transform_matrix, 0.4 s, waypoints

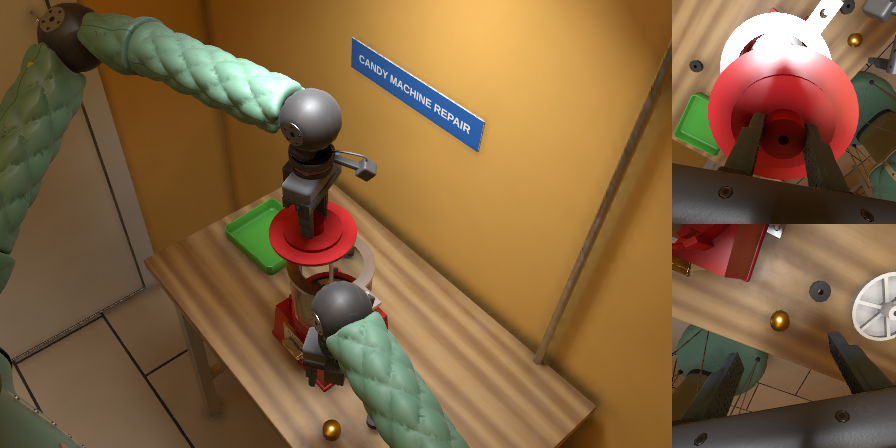R 559 -165 158, 0 1 -100, 59 -80 0, 82. L 644 9 354, 0 0 -100, -91 -41 0, 36. Base. Camera 206 -578 1121, 44 53 -73, 77 -63 1
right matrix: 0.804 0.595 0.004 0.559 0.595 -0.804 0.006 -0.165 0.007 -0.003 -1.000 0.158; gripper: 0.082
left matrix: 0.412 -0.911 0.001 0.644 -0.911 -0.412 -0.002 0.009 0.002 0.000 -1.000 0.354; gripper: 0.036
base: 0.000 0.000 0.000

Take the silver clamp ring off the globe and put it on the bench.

right matrix: 0.962 0.273 0.000 0.625 0.273 -0.962 0.002 -0.154 0.001 -0.001 -1.000 0.248
left matrix: 0.258 -0.966 -0.001 0.576 -0.966 -0.258 0.003 0.090 -0.003 0.000 -1.000 0.322; gripper: 0.026
base: 0.000 0.000 -0.001
